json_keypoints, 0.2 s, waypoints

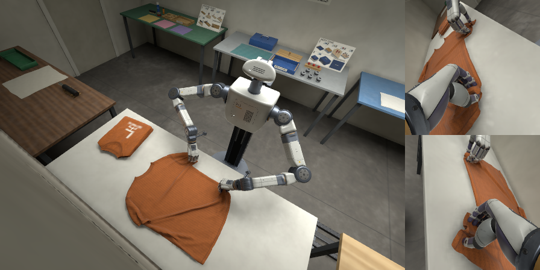R 398 -188 17, 7 -5 -100, 65 76 1, 38, tips 14 5 124, 21 59 126, 4 57 125, -12 58 122, -28 62 109. L 477 113 17, 9 0 -100, -3 100 0, 15, tips 15 -29 125, 20 -61 126, 4 -58 125, -12 -58 122, -28 -58 109. Base. Camera 1016 186 1183, -56 -29 -77, -54 84 7
{"right": {"points": [389.5, -182.8, 136.0, 379.7, -210.6, 16.2, 417.3, -166.3, 16.9], "thumb": [13.6, 5.0, 123.9], "index": [21.2, 59.0, 125.6], "middle": [4.0, 57.3, 125.3], "ring": [-12.2, 58.0, 121.7], "little": [-27.7, 61.6, 109.5]}, "left": {"points": [465.6, 113.7, 136.5, 476.1, 131.0, 17.0, 477.1, 95.9, 17.1], "thumb": [14.5, -29.1, 124.6], "index": [20.5, -60.9, 126.0], "middle": [4.1, -57.6, 125.4], "ring": [-12.3, -57.9, 121.9], "little": [-27.7, -58.2, 109.3]}, "base": [0.0, 0.0, 0.000]}

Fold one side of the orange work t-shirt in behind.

{"right": {"points": [390.4, -182.0, 133.0, 386.9, -202.2, 13.1, 412.3, -172.1, 13.8], "thumb": [15.2, 8.7, 124.2], "index": [21.2, 53.0, 125.6], "middle": [3.9, 52.3, 125.3], "ring": [-12.2, 53.0, 121.7], "little": [-27.7, 55.6, 109.5]}, "left": {"points": [465.9, 112.0, 133.5, 476.2, 124.4, 13.9, 476.9, 100.3, 13.9], "thumb": [14.5, -35.1, 124.6], "index": [21.5, -53.9, 126.0], "middle": [4.1, -52.5, 125.4], "ring": [-12.3, -51.9, 121.9], "little": [-27.7, -53.2, 109.3]}, "base": [-0.1, -0.1, 0.000]}
